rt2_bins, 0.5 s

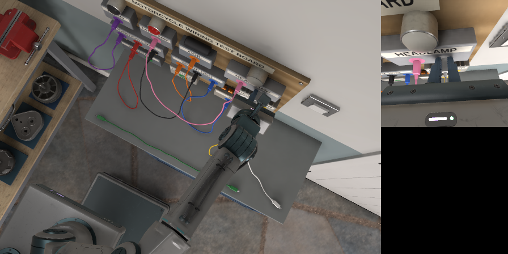R 694 -317 356, 75 -2 -66, -2 -100 0, 11. Base. Camera 397 -257 1335, 14 7 -99, 45 -89 0

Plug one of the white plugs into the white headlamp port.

0 128 129 128 127 129 128 190 128 128 128
